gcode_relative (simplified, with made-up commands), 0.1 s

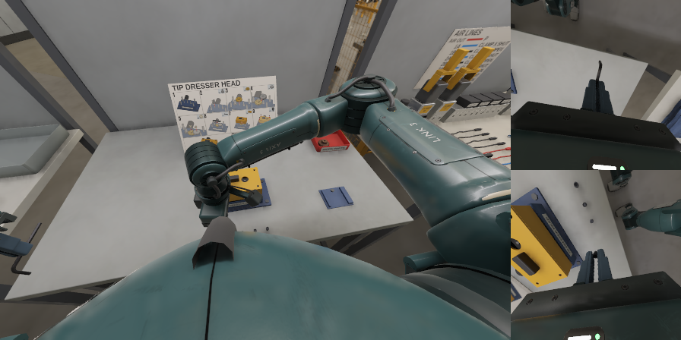R 308 37 976, 0 1 -100, -98 18 0, 8. L 276 422 1048, 0 0 -100, -1 100 0, 4. Base. Head -10 50. Camera 105 -13 1398, 63 -11 -77, -17 -99 0

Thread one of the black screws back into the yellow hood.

T1 G91 G1 X18.3 Y4.7 Z2.6 A0.0 B0.0 C-1.5 S0.0
T2 G91 G1 X0.0 Y0.0 Z0.0 A0.0 B0.0 C0.0 S0.2
